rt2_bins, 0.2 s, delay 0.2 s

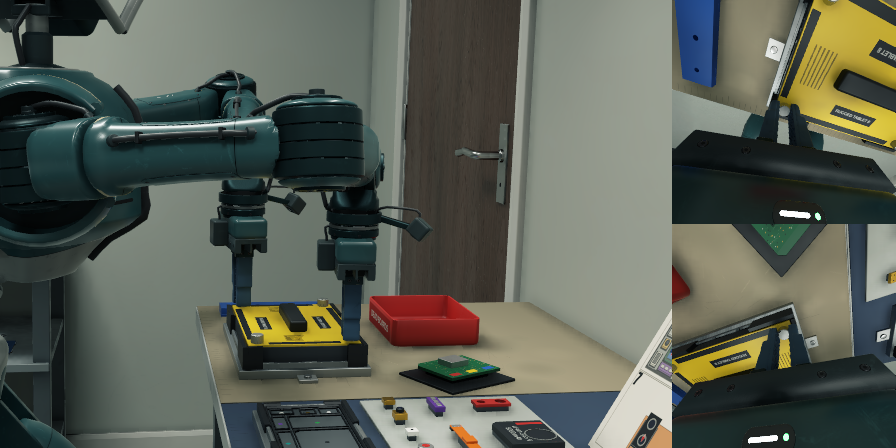R 420 -93 57, 0 -1 -100, -11 -99 1, 14. L 300 106 57, 0 1 -100, 12 -99 0, 14. Base. Camera 160 -1318 371, 19 97 -14, 98 -19 3

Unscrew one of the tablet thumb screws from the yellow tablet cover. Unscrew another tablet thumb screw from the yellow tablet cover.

0 128 128 128 129 128 214 237 128 128 128 128 128 214 237 128 128 128
